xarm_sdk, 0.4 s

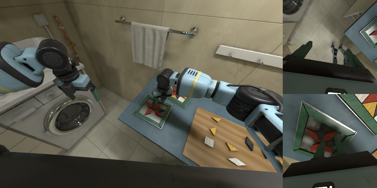R 558 -92 844, 1 0 -100, 21 -98 0, 33. L 432 287 1010, 0 0 -100, 0 -100 0, 110. Base. Camera 171 6 1353, 66 4 -75, 7 -100 0
right.set_servo_cartesian([558.2, -92.1, 844.3, 179.8, -0.3, 12.4])
right.set_gripper_position(252)
left.set_servo_cartesian([432.1, 286.7, 1010.5, 179.9, 0.0, 0.0])
left.set_gripper_position(850)
base.move(0.0, 0.0, 0.0)

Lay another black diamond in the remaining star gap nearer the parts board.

right.set_servo_cartesian([516.6, -181.1, 845.9, 179.8, -0.2, 1.1])
left.set_servo_cartesian([432.0, 286.4, 1010.6, 180.0, 0.0, 0.0])
base.move(-0.2, -0.1, 0.0)
